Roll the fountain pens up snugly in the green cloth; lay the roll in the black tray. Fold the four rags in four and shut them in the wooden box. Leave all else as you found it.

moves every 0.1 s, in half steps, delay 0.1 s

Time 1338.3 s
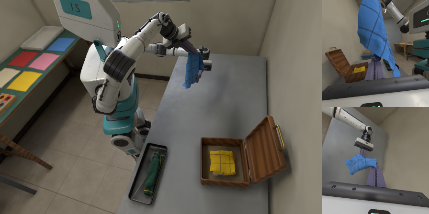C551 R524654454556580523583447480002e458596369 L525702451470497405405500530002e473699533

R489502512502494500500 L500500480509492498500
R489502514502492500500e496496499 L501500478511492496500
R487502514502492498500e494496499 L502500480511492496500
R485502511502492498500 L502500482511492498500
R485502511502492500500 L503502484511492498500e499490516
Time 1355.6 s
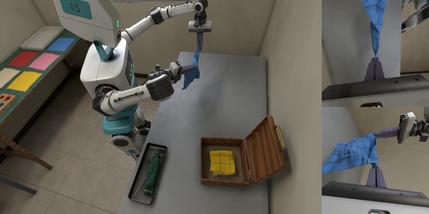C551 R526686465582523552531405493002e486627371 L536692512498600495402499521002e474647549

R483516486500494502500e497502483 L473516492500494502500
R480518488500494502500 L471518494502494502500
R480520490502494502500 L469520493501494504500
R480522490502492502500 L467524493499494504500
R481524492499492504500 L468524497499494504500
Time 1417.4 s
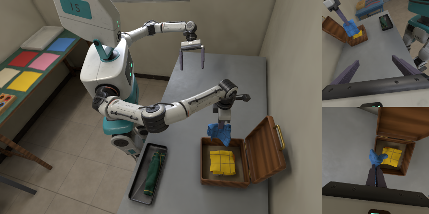C551 R548711377500600500488499401003e480639346 L522712489494565424405520525127e457676567

R508500461
R508502463
R506502462
R504502460
R502500462
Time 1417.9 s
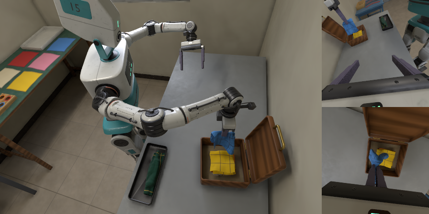C551 R550712366500600500488500401003e479641343 L522711489494564424405520525127e457676567

R500500463e492498490
R498502463e490496490
R498504461
R496506460
R494508460
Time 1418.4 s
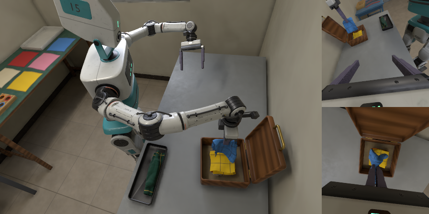C551 R550712355500600500488500401003e477641340 L522712489494564424405520525127e457676567

R494510460
R494512460
R494514460
R496516462
R495516466
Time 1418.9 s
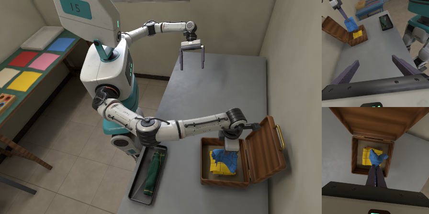C551 R549716344500600500488500401003e474644336 L522711489494564424405520525127e457676567

R494520468498500500500
R496526471
R497530475496500501500
R498534479494500501500e502506500
R497538487494500501500e502506500
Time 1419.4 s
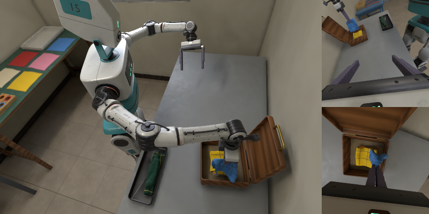C551 R548723336499600497488497401003e473647334 L522711489494565424405520525127e457676567

R499538494494500501500
R501536504490500500500
R503532515487500501500
R503528523487500501500
R504526529489498502500
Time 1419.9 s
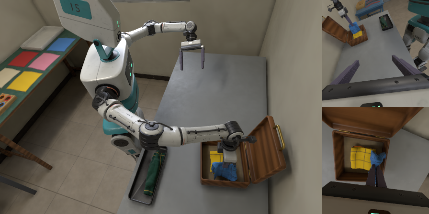C551 R548732337499599488488488401003e475649335 L522711489494565424405520525127e457676567

R504524529489498502500
R504522529489500502500
R504522531490500500500
R504522529490500500500
R504522528489500502500
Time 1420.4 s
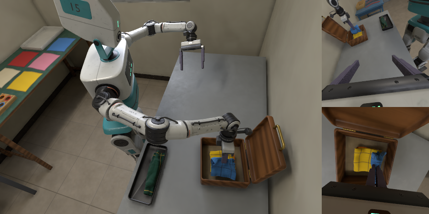C551 R549739345498598478488478403003e480651341 L522712489494565424405520525127e457676567

R505522526489500502500
R503520525489500502500
R503520525489500502500
R504518521489500502500
R504518519492500500500
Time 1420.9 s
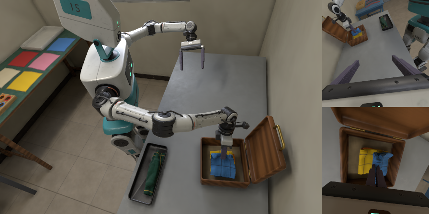C551 R549745353496595469489468406003e485654349 L522711489494565424405520525127e457676567

R502516519492500500500
R503514517490500500500
R503514515489500502500
R501514513491500502500
R501512513492500500500
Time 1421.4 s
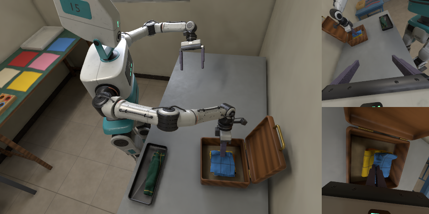C551 R550749357495592461489460409003e489657357 L522711489494565424405520525127e457676567

R502510511492498500500
R500508508494498501500
R500508508496500501500e504518511 Le500500500
R501506506496502501500e502520509
R501506504496500501500e502516509
